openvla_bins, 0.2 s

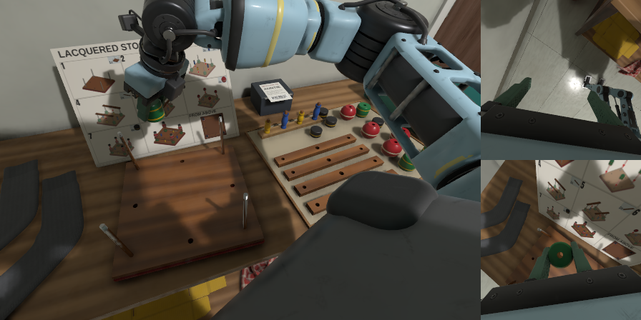R -189 -109 463, -45 44 78, 43 -66 62, 38. L -535 420 27, 0 68 73, 78 -46 43, 110. Base. Head -39 47. Camera 463, 0 -68 -73

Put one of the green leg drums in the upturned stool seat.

107 135 126 128 128 128 0 128 128 128 128 128 128 255 128 128 128 128 128
